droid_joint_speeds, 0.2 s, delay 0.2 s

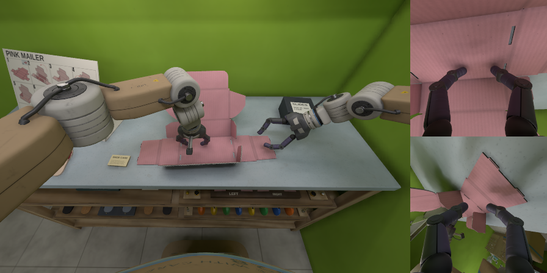R joints 94 44 -123 77 -23 37 -80, 483 -224 56, 10 69 -71, -74 -43 -52, 34, tips 0 -28 146, 0 22 146. L joints 84 -7 -94 55 -75 -19 60, 491 41 19, 28 -1 -96, 2 100 0, 45, tips 0 31 146, 0 -31 146. Torso joints 486. Base. Head 0 50. Camera 97 -2 531, 64 0 -77, 0 -100 0

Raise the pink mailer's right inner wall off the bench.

[0.11, 0.08, 0.00, 0.34, -0.22, -0.65, -1.19, 0.82, 0.000, 0.019, 0.000, 0.000, -0.007, 0.000, 0.00, 0.00, 0.00, 0.00, 0.00, 0.00, 0.00, 0.48, 0.000, 0.000, 0.000, 0.000, 0.000, 0.000, -0.001, 0.000, 0.000, 0.00, 0.00, 0.00]
